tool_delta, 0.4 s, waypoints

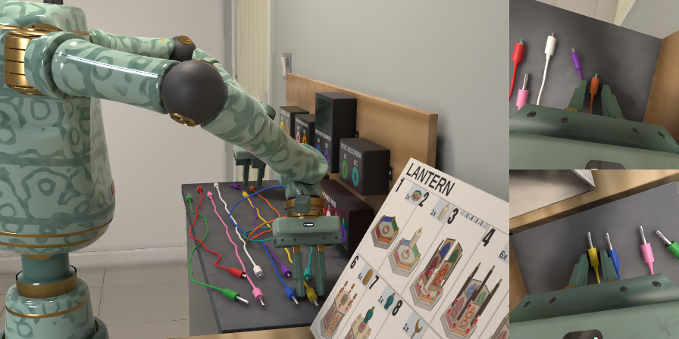R 93 427 998, 5 91 -42, -99 0 -12, 23. L -7 409 1711, -8 90 42, 98 0 19, 28. Base. Camera 442, 0 21 98, 100 0 0

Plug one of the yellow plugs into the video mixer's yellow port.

R499500502500500500499 L507501486500500500500 B500500500
